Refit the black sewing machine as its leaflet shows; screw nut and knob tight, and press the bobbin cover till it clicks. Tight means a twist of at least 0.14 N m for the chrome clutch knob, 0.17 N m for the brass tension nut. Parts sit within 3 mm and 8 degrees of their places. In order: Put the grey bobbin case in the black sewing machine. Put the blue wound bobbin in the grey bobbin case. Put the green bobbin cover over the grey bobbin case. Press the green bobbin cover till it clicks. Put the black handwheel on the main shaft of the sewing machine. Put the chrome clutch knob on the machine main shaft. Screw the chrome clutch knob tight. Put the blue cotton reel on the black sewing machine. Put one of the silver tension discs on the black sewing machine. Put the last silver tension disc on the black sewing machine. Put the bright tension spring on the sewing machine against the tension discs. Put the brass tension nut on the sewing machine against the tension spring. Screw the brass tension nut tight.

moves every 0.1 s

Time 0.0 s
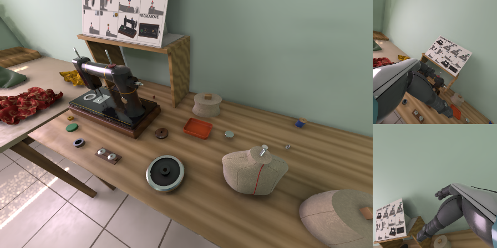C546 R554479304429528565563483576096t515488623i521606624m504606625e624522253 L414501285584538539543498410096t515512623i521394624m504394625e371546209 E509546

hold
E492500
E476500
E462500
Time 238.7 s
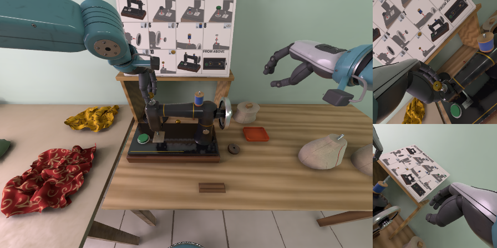C546 R561544338482581555475442577022t515528624i523565626m507565625e634533250 L471564347500600499502499400030t515476624i524431626m507431626e408503284 E500546

L500500501501443501500e551482512
L500500500500442501500
L500500500500442501500
L501500499500443500500
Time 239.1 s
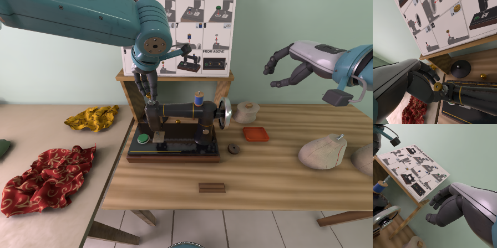C546 R561544338482581555475442577022t515528624i523565626m507565625e634533250 L471564347500600500568500426030t515476624i524431626m507431626e428498289 E500546

L501501499500443500500
L501501499500443501500
L501501499500443501500
L501501499500451500500
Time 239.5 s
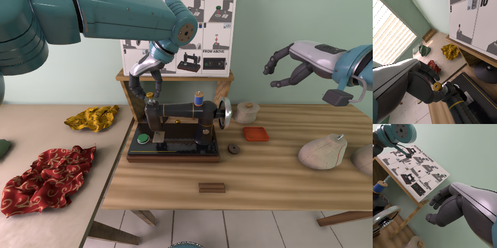C546 R561544338482582555475442578022t515528624i523565626m507565625e634533250 L471564347500600500600500509030t515476624i524431626m507431626e447506295 E500546

L501501499500471500500
L500500500
hold
hold
Lt500499500i500502500m500502500
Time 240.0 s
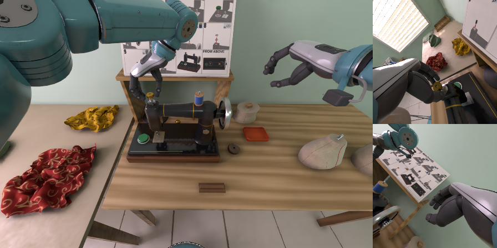C546 R561544338482581555475442577022t515528624i523565626m507565625e634533250 L471564347499600500597501525030t515476624i524431626m507431626e452511297 E500546

L500500500500502500500t500495500i500506500m500506500
Li500506500
L500500500500502500500t500495500i500506500m500506500
Lt500499500i500501500m500501500e496504502
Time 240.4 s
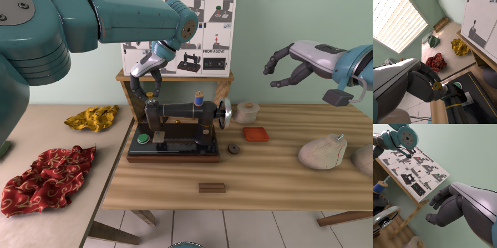C546 R561544338482581555475442577022t515528624i523565626m507565625e634533250 L471564347499600500597501523021t516472625i524437626m507437626e452511297 E500546

L500500500499505500500t500491498i499504499m500504498
L499501500499524500500t501483495i498508497m499508496
L500500500500544499500t502478492i498511496m499510495
L499499500500554499500e460475489
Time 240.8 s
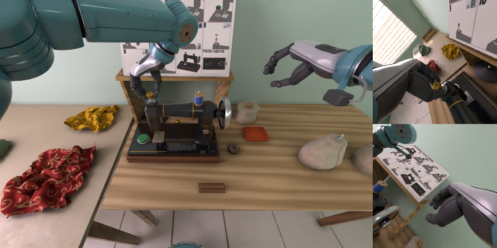C546 R561544338482581555475442577022t515528624i523565626m507565625e634533250 L471564347499600499600500490016t516470624i523439625m506438625e444507296 E500546

L499500500500556500500t501478492i499511496m500511496
L499499500500556500500
L499499500499556499500m500510496
L499499501499556499500
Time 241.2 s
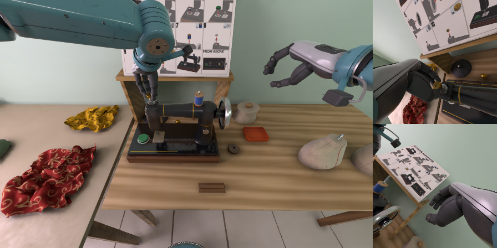C546 R561544338482581555475442577022t515528624i523565626m507565625e634533250 L471564347499600499562500421016t517470624i524439625m506439625e425502291 E500546

L499499500500557499500t500479493i498510497m499509496
L499500500500557499500e450516485
L499500500499556499500t499481494i498509497
L499499500499553499500m500508497
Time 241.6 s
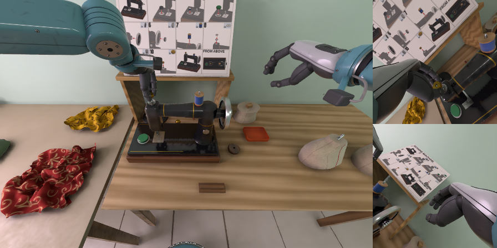C546 R561544338482581555475442577022t515528624i523565626m507565625e634533250 L471564346499600499485499401016t517469624i524438625m506438625e405508286 E500546

L499499501500550499500t499483495
L499500501500548499500e487523501
L499500501499547499500t499484495i498509497
L499500501499547499500m500508497e503522510
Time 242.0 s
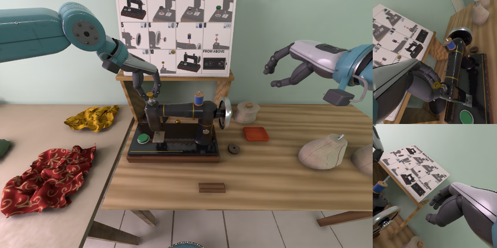C546 R561544338482581555475442577022t515528624i523565626m507565625e634533250 L471564347499600500424499435016t516470624i524439625m506438625e398519286 E500546

L499500501499549499500t498485495i498508497
L499500501499552499500m500507497
L499500501499555499500e539515527
L499500501499556500500t498485495i499510497m500508497
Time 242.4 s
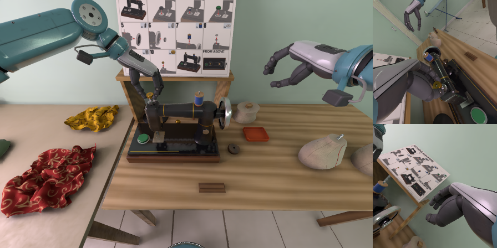C546 R561544338482582555475442578022t515528624i523565626m507565625e634533250 L471564347499600500400499503016t516469624i524437625m506438625e407527294 E500546

L500500501499553500500t498484495i499511497m500509496
L500500501499549500500t498483494i498512496m500510496
L500500500499534500500
Lt498484495m500509496
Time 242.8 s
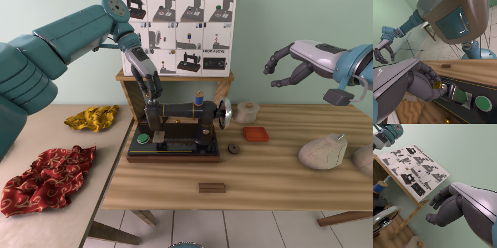C546 R561544338482581555475442577022t515528624i523565626m507565625e634533250 L471564347500600500423500564016t516469624i524437626m506438625e430528302 E500546

hold
hold
hold
L499500499t498490497i499507498m500505498
